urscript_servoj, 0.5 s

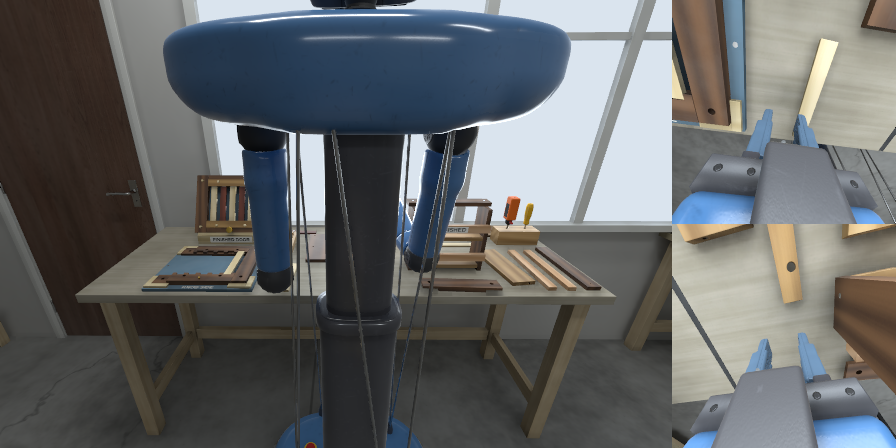R joints -10 4 108 0 -113 11, 445 -148 81, 0 0 -100, 0 -100 0, 40. L joints 12 -11 125 0 -113 -15, 352 276 87, 2 1 -100, -5 -100 -1, 33. Torso joints 750. Base. Camera -650 45 648, 92 0 -38, 0 -100 0
servoj([-0.1833, 0.0752, 1.8918, 0.0011, -1.9666, 0.1845]) # right
rq_move(148) # right
servoj([0.2125, -0.1864, 2.1870, -0.0060, -1.9758, -0.2650]) # left
rq_move(166) # left
set_torso([0.750])
set_base([0.000, 0.000, 0.0000])

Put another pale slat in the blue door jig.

servoj([-0.1829, 0.0744, 1.8930, 0.0017, -1.9664, 0.1843]) # right
servoj([0.0527, -0.2432, 2.1864, 0.0030, -1.9410, -0.1103]) # left
